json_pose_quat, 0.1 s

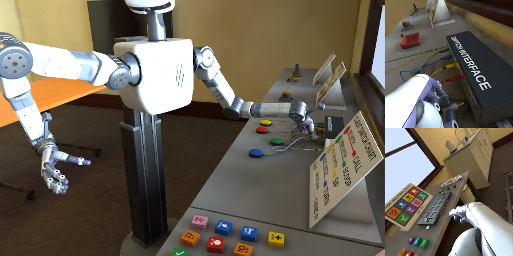R 208 -467 195, 81 50 -31, 52 -86 -5, 96, tips 15 -12 123, 21 106 124, 4 106 125, -13 107 122, -28 104 102. L 461 626 31, 38 21 -90, 47 -88 0, 0, tips 19 -35 106, 19 -56 108, 7 -45 64, -10 -42 57, -22 -41 52. Base. Camera 1022 -786 620, -66 66 -35, 71 70 -3
{"right": {"position": [0.208, -0.467, 0.195], "rotation": [0.175, -0.784, -0.204, -0.559], "gripper": 0.096, "thumb": [0.015, -0.012, 0.123], "index": [0.021, 0.106, 0.124], "middle": [0.004, 0.106, 0.125], "ring": [-0.013, 0.107, 0.122], "little": [-0.028, 0.104, 0.102]}, "left": {"position": [0.461, 0.626, 0.031], "rotation": [0.055, -0.946, -0.236, -0.215], "gripper": 0.000, "thumb": [0.019, -0.035, 0.106], "index": [0.019, -0.056, 0.108], "middle": [0.007, -0.045, 0.064], "ring": [-0.010, -0.042, 0.057], "little": [-0.022, -0.041, 0.052]}, "base": [0.000, 0.000, 0.000]}

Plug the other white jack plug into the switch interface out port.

{"left": {"position": [0.471, 0.629, 0.032], "rotation": [0.046, -0.953, -0.224, -0.199], "thumb": [0.019, -0.039, 0.105], "index": [0.019, -0.052, 0.105], "middle": [0.007, -0.045, 0.063], "little": [-0.021, -0.041, 0.052]}}
